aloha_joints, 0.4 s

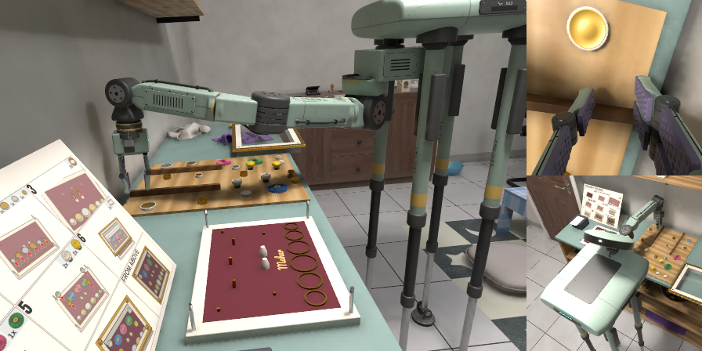R joints -36 97 83 52 -90 -97 63, 899 117 57, 6 0 -100, 98 19 6, 39. Torso joints 572. Base. Camera 618 1007 383, -7 -93 -35, -99 9 -5
[-0.632, 1.693, 1.442, 0.905, -1.574, -1.692, 1.101, 0.32, 0.572, 0.000, 0.000, 0.000]

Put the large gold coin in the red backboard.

[-0.665, 1.709, 1.427, 0.911, -1.589, -1.727, 1.346, 0.44, 0.572, 0.000, 0.000, 0.000]
